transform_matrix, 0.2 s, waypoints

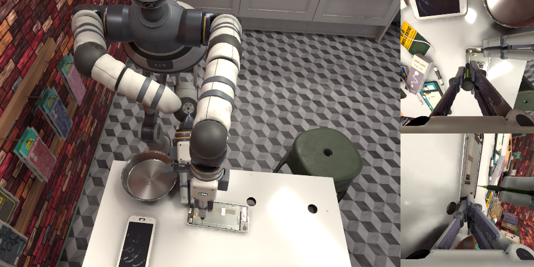R 579 156 23, 82 11 -56, 55 8 83, 0. L 629 195 90, 15 0 -99, -99 6 -15, 10. Camera 891 196 745, -59 -3 -81, -8 100 2
right matrix: -0.137 0.550 0.824 0.579 0.991 0.079 0.113 0.156 -0.003 0.832 -0.555 0.023; gripper: 0.000
left matrix: -0.057 -0.987 0.152 0.629 -0.998 0.057 -0.004 0.195 -0.005 -0.152 -0.988 0.090; gripper: 0.010

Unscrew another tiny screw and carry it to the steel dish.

right matrix: -0.138 0.556 0.820 0.579 0.990 0.081 0.111 0.156 -0.005 0.827 -0.562 0.019
left matrix: -0.519 -0.841 0.152 0.629 -0.852 0.523 -0.009 0.194 -0.072 -0.134 -0.988 0.090; gripper: 0.000
